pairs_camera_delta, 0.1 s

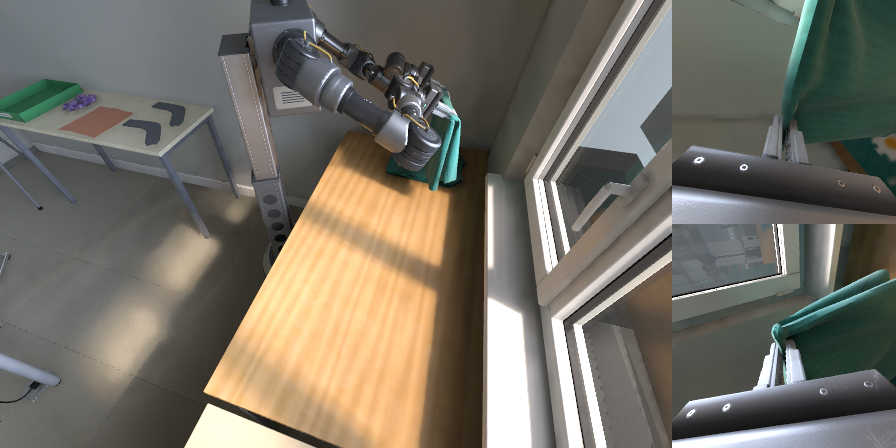R 398 -385 1062, 92 29 26, -39 59 70, 8. L 409 -522 1182, 92 30 26, -39 59 70, 7. Base. Camera 963, -3 -66 -75

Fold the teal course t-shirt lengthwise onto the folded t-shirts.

R: position x=+10 y=-5 z=+4 rotation rx=+0.0 ry=+1.4 rz=+0.5 grip=+1 | L: position x=+14 y=-5 z=+4 rotation rx=+0.1 ry=+1.5 rz=+0.4 grip=-2 | base forward=+0 left=+0 turn_left=+0.0
